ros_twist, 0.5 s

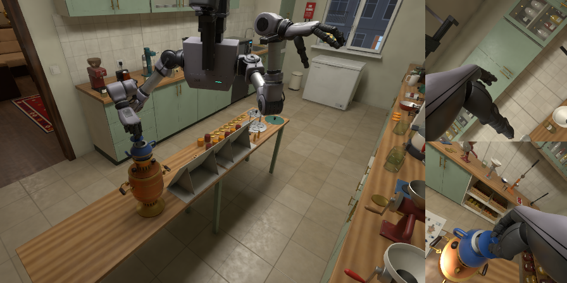R 444 -285 515, 0 0 -100, 60 80 0, 10, tips 15 33 124, 21 59 125, 5 57 125, -12 43 56, -28 40 51. L 511 433 955, 27 67 -69, -50 -51 -70, 96, tips 15 12 123, 26 -105 124, 5 -106 125, -16 -106 122, -40 -102 103. Base. Camera 1314 210 1117, -82 -12 -55, -16 99 4

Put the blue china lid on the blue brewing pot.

right_twist: {linear: {x: -0.003, y: 0.020, z: -0.007}, angular: {x: 0.00, y: 0.00, z: 0.00}}
right_gripper: {position: 0.000}
right_thumb: {thumb_x: -0.002, thumb_y: -0.006, thumb_z: 0.002}
right_index: {index_x: 0.000, index_y: 0.003, index_z: 0.001}
right_middle: {middle_x: 0.000, middle_y: 0.002, middle_z: 0.000}
right_ring: {ring_x: 0.000, ring_y: 0.000, ring_z: 0.000}
right_little: {little_x: 0.000, little_y: 0.000, little_z: 0.000}
left_twist: {linear: {x: 0.000, y: 0.000, z: 0.000}, angular: {x: 0.00, y: 0.00, z: 0.00}}
left_gripper: {position: 0.096}
left_thumb: {thumb_x: 0.000, thumb_y: 0.000, thumb_z: 0.000}
left_index: {index_x: 0.000, index_y: 0.000, index_z: 0.000}
left_middle: {middle_x: 0.000, middle_y: 0.000, middle_z: 0.000}
left_ring: {ring_x: 0.000, ring_y: 0.000, ring_z: 0.000}
left_little: {little_x: 0.000, little_y: 0.000, little_z: 0.000}
cmd_vel: {linear: {x: 0.000, y: 0.000}, angular: {z: 0.000}}
